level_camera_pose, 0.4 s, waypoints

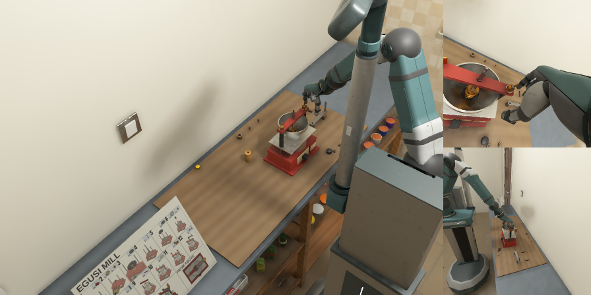R 261 1136 1321, -1 100 -1, -40 0 92, 42, tips 16 8 124, 14 86 125, 6 43 74. Base. Camera 1378, -6 71 70, 100 8 0
R565784580499600499460500592042t500500500i500500500m500500500 B500500500

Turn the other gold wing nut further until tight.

R566784580499600500459500591041i502499501
